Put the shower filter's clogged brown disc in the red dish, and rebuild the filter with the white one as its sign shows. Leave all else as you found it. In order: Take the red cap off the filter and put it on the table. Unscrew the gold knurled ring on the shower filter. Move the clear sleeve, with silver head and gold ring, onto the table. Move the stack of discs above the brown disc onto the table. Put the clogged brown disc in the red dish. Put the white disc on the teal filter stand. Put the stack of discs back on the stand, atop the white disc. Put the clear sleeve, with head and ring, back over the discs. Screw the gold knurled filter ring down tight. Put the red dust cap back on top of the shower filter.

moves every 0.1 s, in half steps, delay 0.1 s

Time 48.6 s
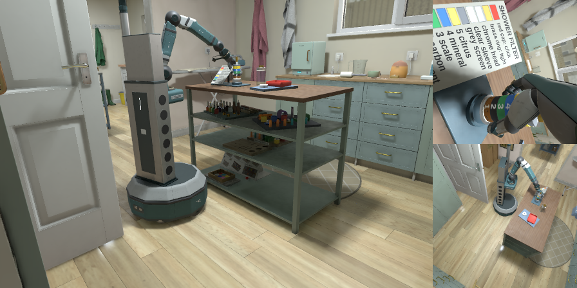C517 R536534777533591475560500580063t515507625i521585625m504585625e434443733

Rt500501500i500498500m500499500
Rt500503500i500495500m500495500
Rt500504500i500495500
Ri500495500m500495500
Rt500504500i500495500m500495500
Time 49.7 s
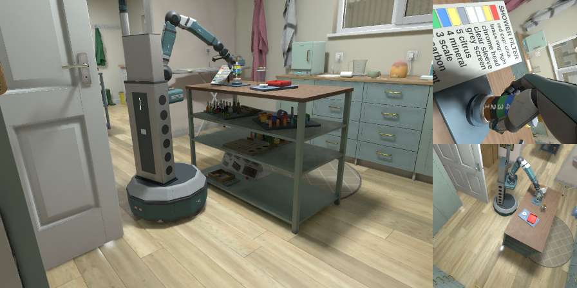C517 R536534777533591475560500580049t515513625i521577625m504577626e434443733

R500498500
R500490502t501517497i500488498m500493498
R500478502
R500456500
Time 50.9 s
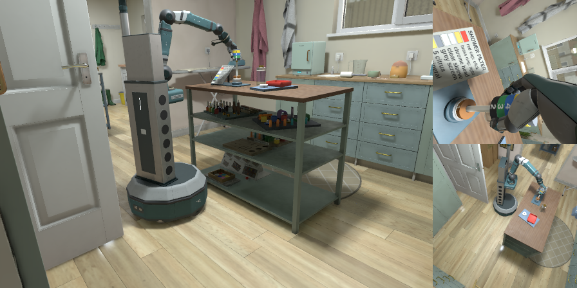C517 R536504778533591475560500580046t515514624i521575625m504576625e425441729

R500458500
R500478498
hold
hold
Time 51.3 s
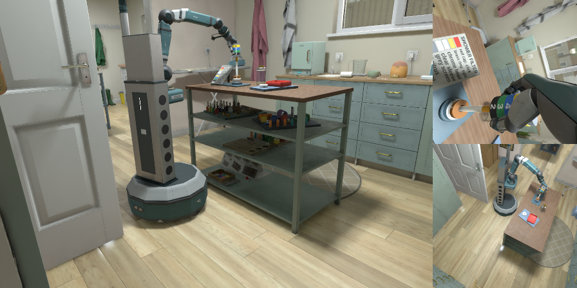C517 R536498777532591475560500580046t515514624i521575625m504576625e424441729

R500500500
R502500498
R509498491500502500500
R520498478500506500500
R534496462500510500500
R544498448500514500500t500517498m501494499
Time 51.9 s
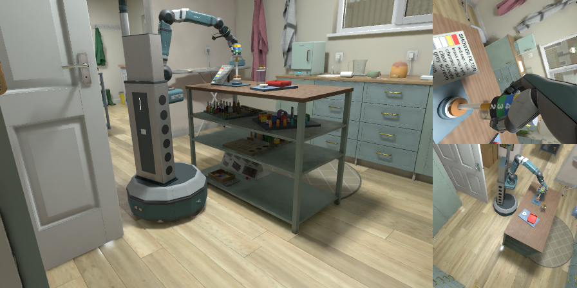C517 R539498775532591474563500578046t515514624i521575625m504576625e426442729

R551504438500516500500
R555512435500516500500
R548526442500514500500
R539542453500510498500
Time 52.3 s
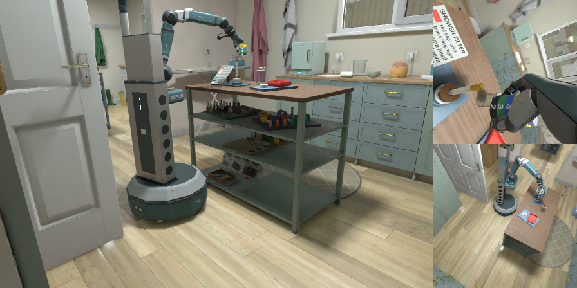C517 R548499764529592472570500572046t515514624i521575625m504576625e431443729

R526562465500506498500
R519580474500506500500
R514590482500504500500
R511594487
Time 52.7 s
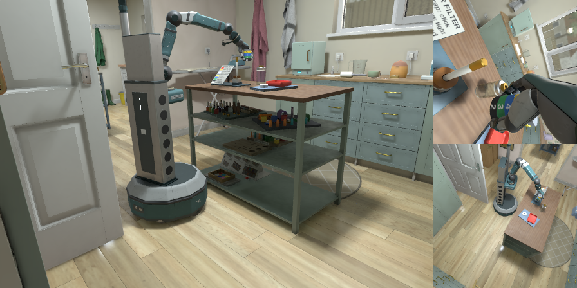C517 R555514756527592470574500567046t515514624i521575625m504576625e438445730

R507594489
R507594491500502500500
R507594491
R505592493500502500500
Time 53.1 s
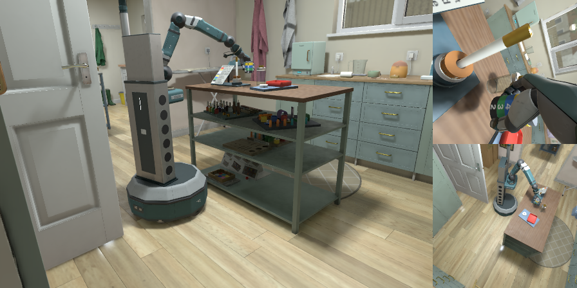C517 R556533754527591469575500566046t515514624i521575625m504576625e446447731

R502582496
R500570498
R500550500
R500534500t501513499i500492499m500495499
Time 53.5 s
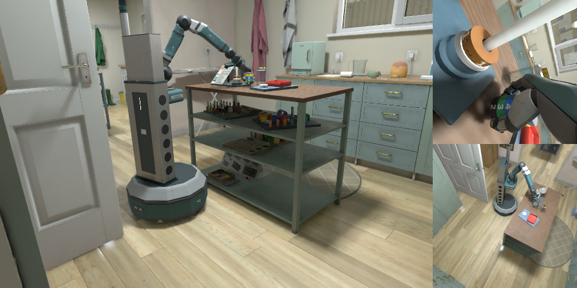C517 R557550753526591469576500565046t515514624i521575625m504576625e453451732

R500516500t500504500i500497500m500498500
Rt500499500i500502500m500501500
Rt500497500i500504500m500504500
Rt500496500i501506501m500506500
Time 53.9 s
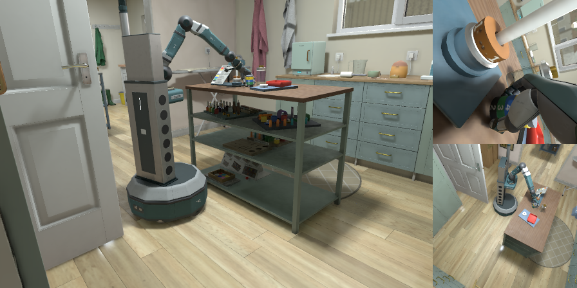C517 R557552753527591470576499565049t515511625i520575625m504576626e453451733

Rt500489500i501517501m500514500
Rt500490499i502520500m500511500
Rt500495500i502522499
Rt501500500i502516498
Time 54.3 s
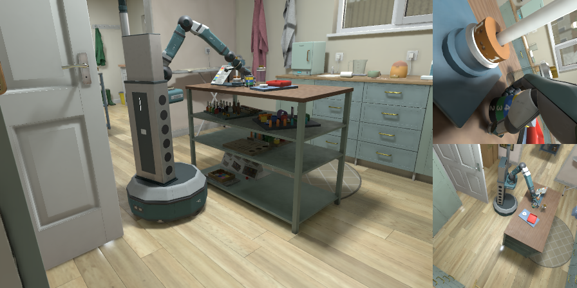C517 R557552753527591470576499565068t515503625i520584626m504588626e453451733

Rt500502500i502511499
Ri502505499
Rt500501500i502500501
Rt501507501i501490502m500498500
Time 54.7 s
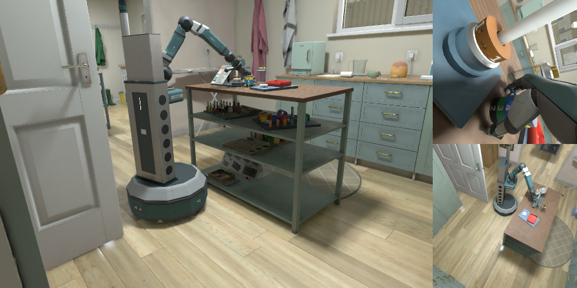C517 R557553753527591469576499565076t515503624i521599624m504590625e454451733

Rt501514501i500485502m500495500
R500504498t501516500i500483501m500495499
R498502496
R500488496t501505499
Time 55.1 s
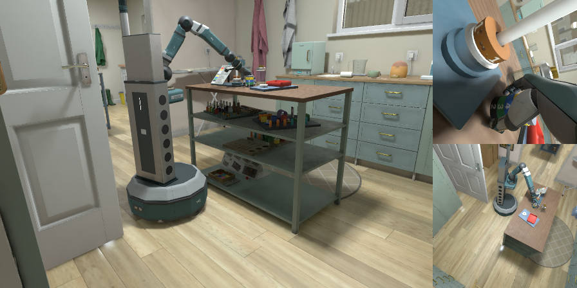C517 R557552754527591470576499565057t515515625i520589626m504585625e454451733

R500468496t500497500i501496500m500502500
R502434498t499485500i501506500m500505501
R500412500t499485500i501508500m500505501
R500436500t500489500i500506500
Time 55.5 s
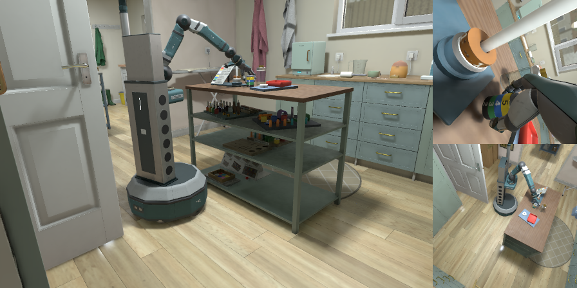C517 R557541753527591469576500565066t515508625i521588626m504588625e448448731

R500476500
Rt500499500
hold
R500498500
R498470502502504502500
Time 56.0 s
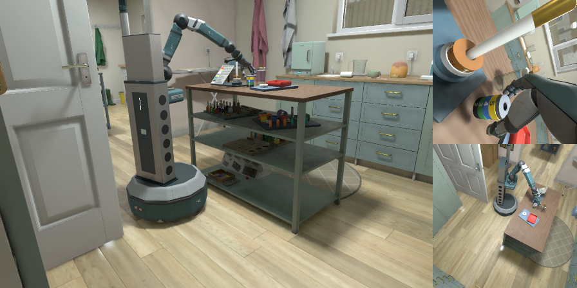C517 R557538753526591469576500565072t515503625i521590626m504589626e447448731

R496432504507508505500
R493410507513516509500
R493412509518524514500
R493420511522528516500
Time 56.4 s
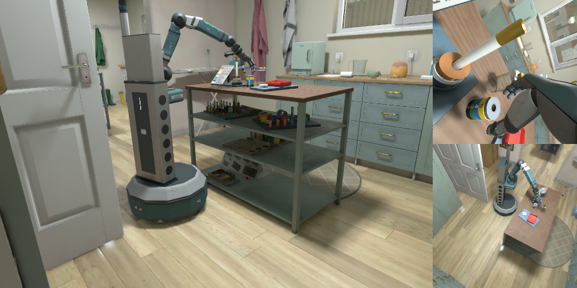C517 R556526754522594472579500561071t515503625i521590626m504590626e443446730

R493424511522528514500
R491430511522528512500
R491436511521528510500i500501500m500501500
R491442513521528508500
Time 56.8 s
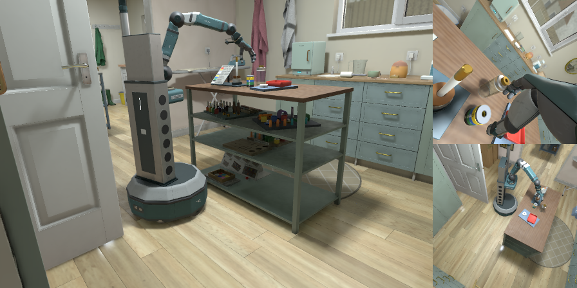C517 R554511757508598484590500544071t515503625i521590626m504590626e440445730

R488448516523528507500
R486458518523530507500m500501500
R484466518523530505500
R480472520525528503500
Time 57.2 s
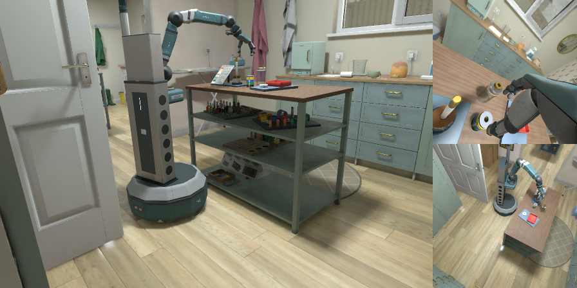C517 R551499761500600502598500521072t515503625i521591626m504591626e437444730

R477478525525528503500
R473488527527528503500
R471496532526526501500
R468502534528524499500
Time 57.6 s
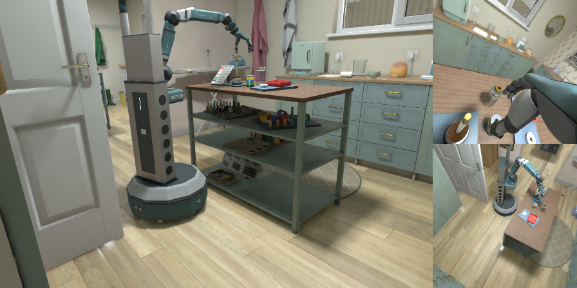C517 R547495766499598518600500503073t515503625i521591626m504591626e432443729

R464504536528524499500
R466514534528520497500
R471528530524516497500
R480550522516510498500
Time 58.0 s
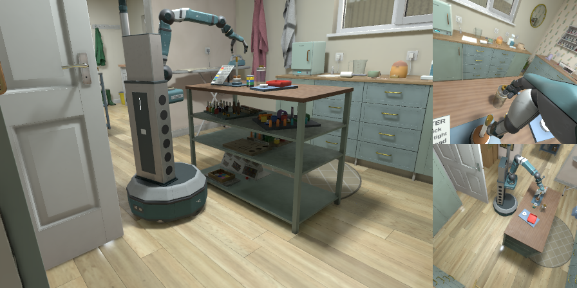C517 R539497774506592538599500485073t515503625i521591626m504591626e423441727

R491570511508504499500
R496584504
R498590502
R500592500
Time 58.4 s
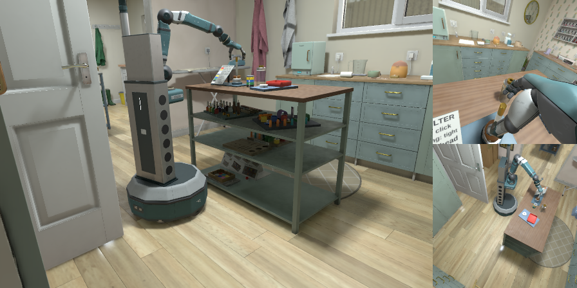C517 R537509777508590543598500482073t515503625i521591626m504591626e423441727

R502592500
R500588498
R500580498i500499500m500498500
R500562498t500503500i500497500m500495500
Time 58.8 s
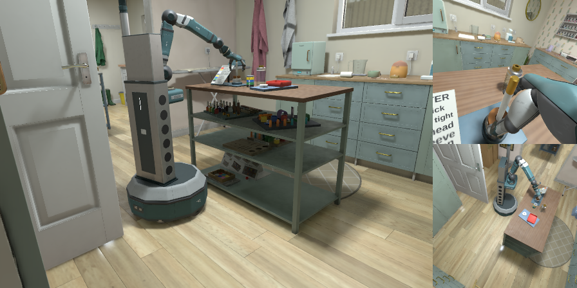C517 R537530777508590543598500482073t515503625i521591626m504591626e432443730

R500542500
R500524500i500497500m500495500
Rt500503500i500497500
Rt500503500i500497500
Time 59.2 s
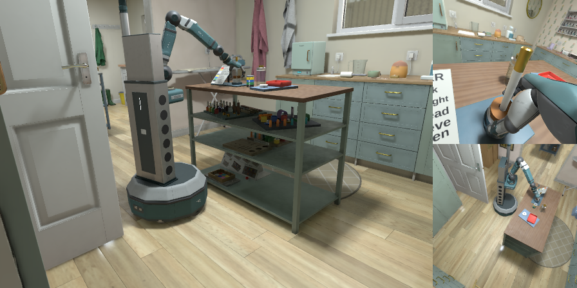C517 R537538777508590543598500482066t515506625i521588626m504586626e435444732

Rt500503500i500497500
Ri500499500m500498500
Rt500503500i500496500m500495500
Rt500503500i500496500m500495500
R500490500t500504500m500495500
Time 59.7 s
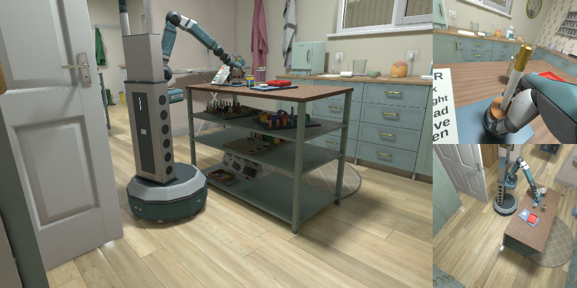C517 R537538777508590543598500482058t515509625i521583626m504582626e435444732

R500478498i500496500m500494500
R500458498t500504500i500495500
R500438498t500504500i500495500m500500499
R500424500t500504500i500495500
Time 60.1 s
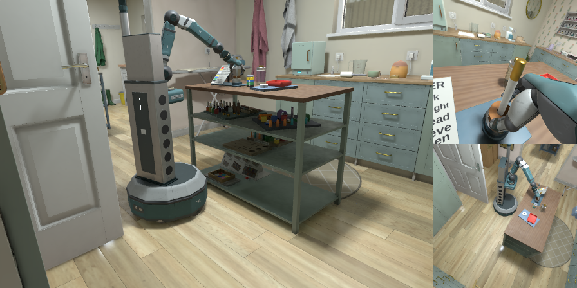C517 R537530777508590543598500482047t515514625i521577626m504576626e431443730

R500420500t500504500i500494500
R500420500t500504500i500494500
R500422500t500505500i500494500
R500420500t500505500i500494500
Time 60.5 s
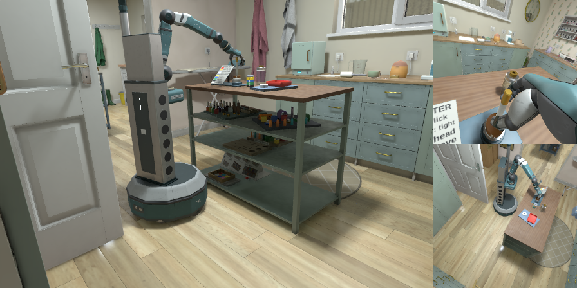C517 R537515776508590543598500482042t515518625i521571626m504579625e426441728

R500422500t500505500i500494500
R500430502t500505500i500493500
R500446502t500505500i500493500
R500466502t500506500i500493500
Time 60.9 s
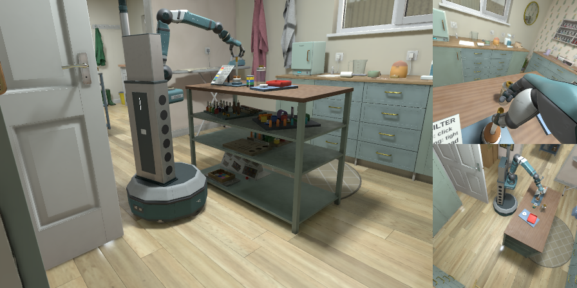C517 R537499777508590543598500482031t516524625i521563626m504579625e422441727

R500486500t500505500i500493500
Rt500506499i500493499
Rt500505499i500493499
Rt499505500i500494500
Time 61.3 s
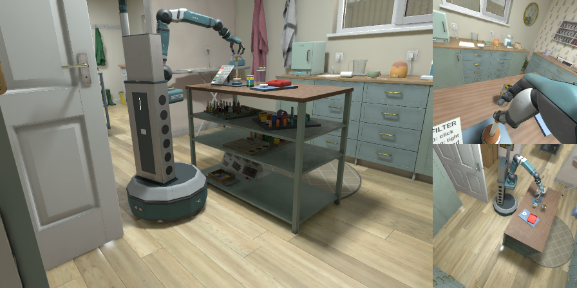C517 R537497777508590543598500482022t516530624i521555626m504579625e421441727

hold
Rt500503500
Rt500504500
Rt500505500
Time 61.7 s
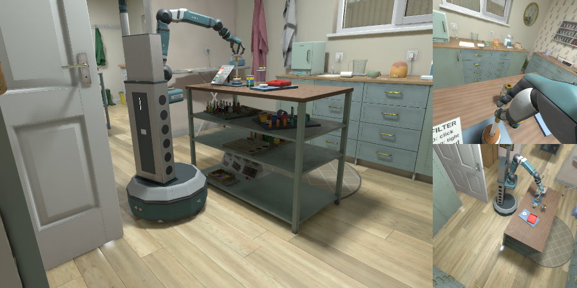C517 R537498777508590543598500482016t515534624i521551626m504579625e421441727

hold
Rt500505500
Rt500505500
Rt500503499i500499499
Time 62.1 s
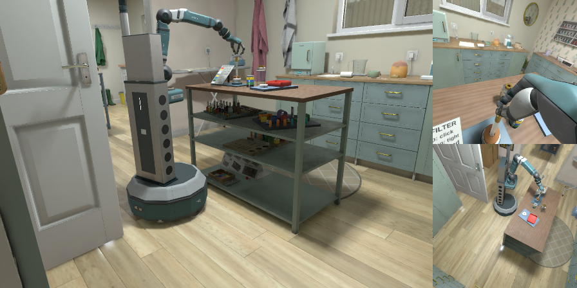C517 R537498777508590543598500482010t515539625i521551626m504579625e421441727

Rt501507497i500495498m500497500
Rt500503499i500499499m500496500
Rt500503500m500496501
Rm500496501
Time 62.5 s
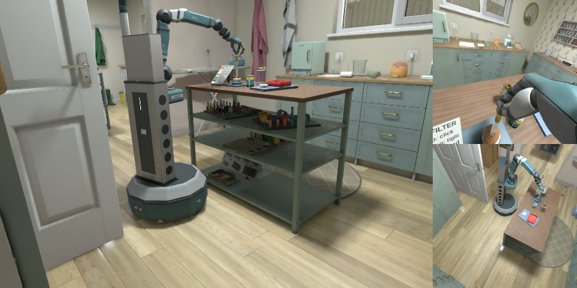C517 R537498777508590543598500482007t515541624i521552626m504575625e421441727

Rm500496500
Ri500498500m500494500
Rt500492500i500506500m500490500
Rt500477500i501524501m500504500
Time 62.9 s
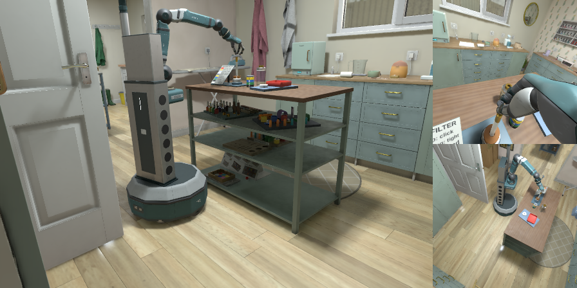C517 R537498777508590543598500482005t515542625i521553626m504570625e421441727

Rt500466500i501530500m500518500
Rt500468499i500533499m500522500
Rm500517499
hold
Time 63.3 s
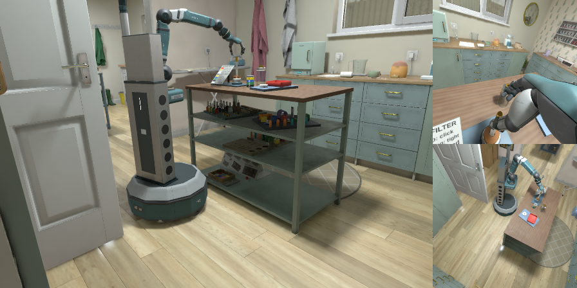C517 R537498777508590543598500482061t515509625i522585626m504586626e421441727

hold
Rm500501500
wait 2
R500502500
R500516500
R500532500
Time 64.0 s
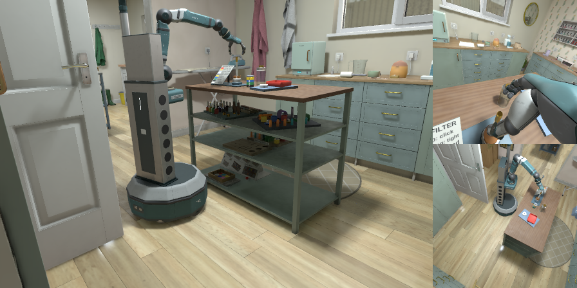C517 R537498777508590543598500482073t515503624i521591625m504591625e421441727

R500556500
R500574500
R500586500
R500588500
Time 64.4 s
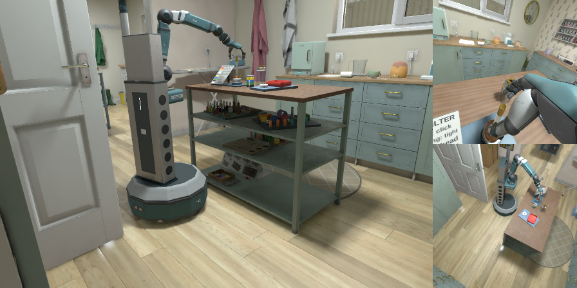C517 R537508777508590543598500482073t515503624i521591625m504591625e423441727

R500588500
R500586500
R502578498
R502568498t500506500i500494500m500495500
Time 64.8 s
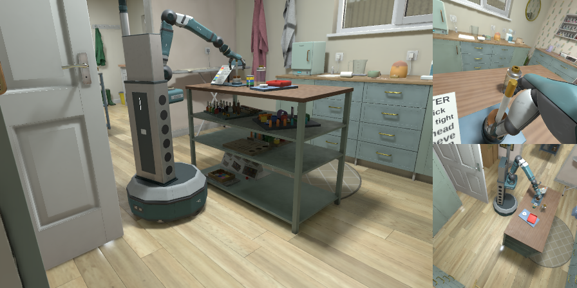C517 R537528777508590543598500482073t515503624i521591625m504591625e431443730

R500550498
R500534500m500495500
R500516500t500504500m500499500
Rt501509500i500495500m500497500
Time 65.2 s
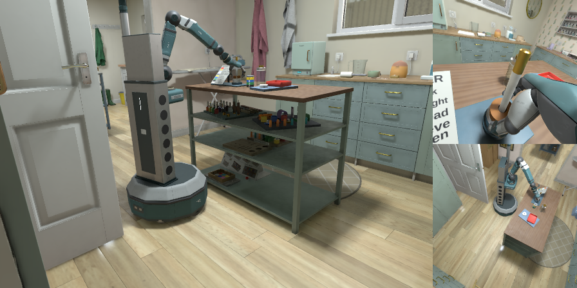C517 R537538777508590543598500482063t515508624i521586625m504586625e435444731

Rt500500501i500499500m500499500
hold
Rt500499500i500495500m500495500
Rt500499500i500495500
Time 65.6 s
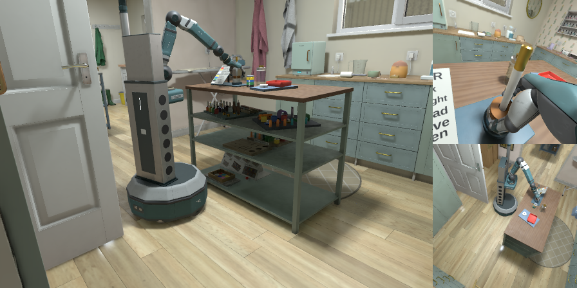C517 R537538777508590543598500482059t515510625i521584625m504585625e435444732

Rt500499500i500495500m500495500
Rt500498500i500495500m500495500
Ri500495500m500495500
Ri500495500m500495500
Rt500502500i500499500m500499500
Rt501508499i500496499m500499499
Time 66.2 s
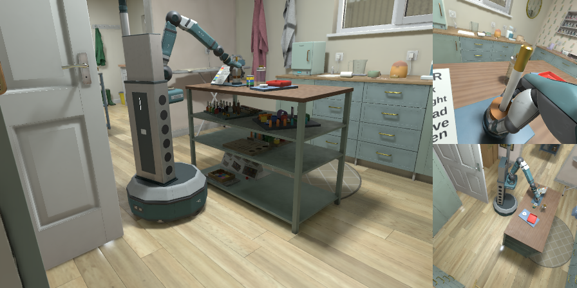C517 R538538777508590543598500482052t515509625i521576625m504577625e435444732

Rt501514499i499493499m500497499
Rt501515499i499491499m500496499
R498498500m500495499
R500488500t501515498i500487498m500492499
R500472498t501515498m500491499
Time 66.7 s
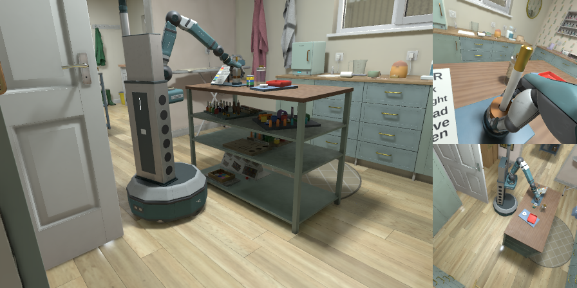C517 R537538777508590543598500482047t515514624i521576626m504577625e435444731

R500448498
R500426498
R498412498
R498408498
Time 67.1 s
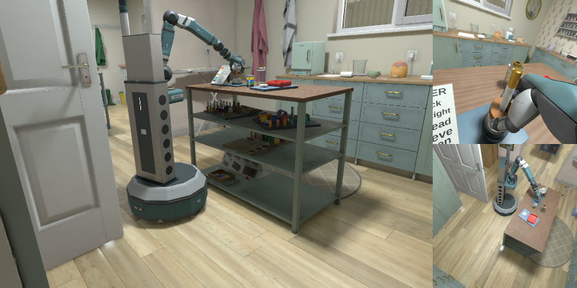C517 R538528777508590543598500482047t514513624i521574626m503576626e431443730

R498410498
R500412500
R498412500
R498416498
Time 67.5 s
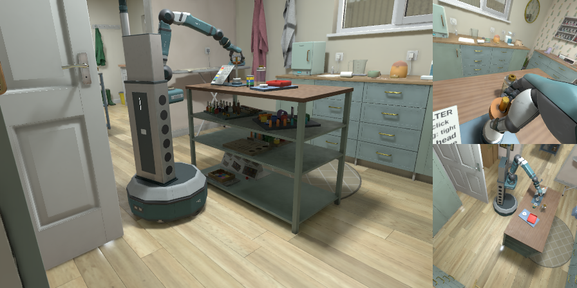C517 R538508777508590543598500482047t514513624i521574626m503576626e423441727

R498428498
R498444498
R498468500t503517498m501494498
hold
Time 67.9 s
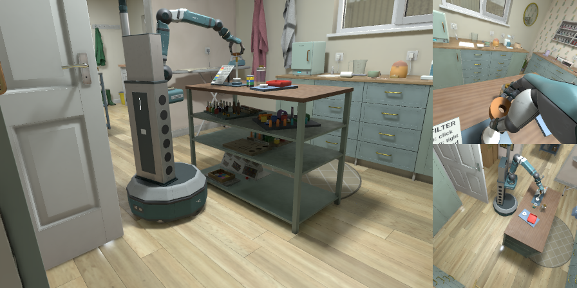C517 R537497776509590543598499482047t515513625i522574626m503575626e421441727

R500508502
hold
hold
R513500488500504500500
